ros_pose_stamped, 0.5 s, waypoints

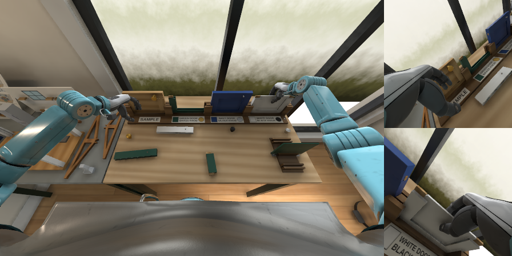R 645 -449 128, 8 -2 -100, 100 -3 8, 9, tips 15 34 125, 24 57 126, 6 58 125. L 498 262 182, 9 -21 -97, -97 22 -14, 49, tips 15 -15 124, 24 -79 126, 6 -78 125. Base. Head 0 56. Camera 114 0 632, 56 0 -83, 0 -100 0
right_pose: {position: {x: 0.6454, y: -0.4486, z: 0.1277}, orientation: {x: 0.719, y: 0.694, z: 0.021, w: 0.037}}
right_gripper: {position: 0.0086}
right_thumb: {thumb_x: 0.0147, thumb_y: 0.0340, thumb_z: 0.1247}
right_index: {index_x: 0.0245, index_y: 0.0571, index_z: 0.1257}
right_middle: {middle_x: 0.0064, middle_y: 0.0582, middle_z: 0.1252}
left_pose: {position: {x: 0.4976, y: 0.2621, z: 0.1822}, orientation: {x: 0.615, y: -0.780, z: 0.113, w: 0.030}}
left_gripper: {position: 0.0485}
left_thumb: {thumb_x: 0.0153, thumb_y: -0.0149, thumb_z: 0.1243}
left_index: {index_x: 0.0243, index_y: -0.0787, index_z: 0.1257}
left_middle: {middle_x: 0.0062, middle_y: -0.0782, middle_z: 0.1251}
base: {forward: 0.0000, left: 0.0000, turn_left: 0.000}
head: {pan: 0.000, tilt: 0.978}

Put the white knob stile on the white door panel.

right_pose: {position: {x: 0.6417, y: -0.4476, z: 0.1603}, orientation: {x: 0.718, y: 0.695, z: 0.022, w: 0.037}}
right_gripper: {position: 0.0142}
right_thumb: {thumb_x: 0.0148, thumb_y: 0.0320, thumb_z: 0.1247}
right_index: {index_x: 0.0243, index_y: 0.0616, index_z: 0.1257}
right_middle: {middle_x: 0.0064, middle_y: 0.0607, middle_z: 0.1251}
left_pose: {position: {x: 0.5144, y: 0.1733, z: 0.0904}, orientation: {x: 0.674, y: -0.714, z: 0.144, w: 0.127}}
left_thumb: {thumb_x: 0.0155, thumb_y: -0.0150, thumb_z: 0.1243}
left_middle: {middle_x: 0.0062, middle_y: -0.0781, middle_z: 0.1251}
base: {forward: 0.0000, left: -0.0002, turn_left: 0.000}
